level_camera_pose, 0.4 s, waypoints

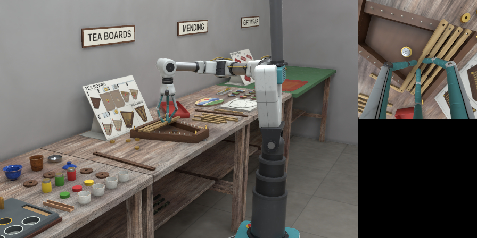R -56 616 2235, 0 100 0, -86 0 51, 20, tips 0 -6 199, 17 13 200, -17 13 200. Base. Camera 687, 0 26 97, 100 -1 0
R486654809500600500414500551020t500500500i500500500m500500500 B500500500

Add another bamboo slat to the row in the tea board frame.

R486656808500600499414500551005t500504498i500497500m499497500
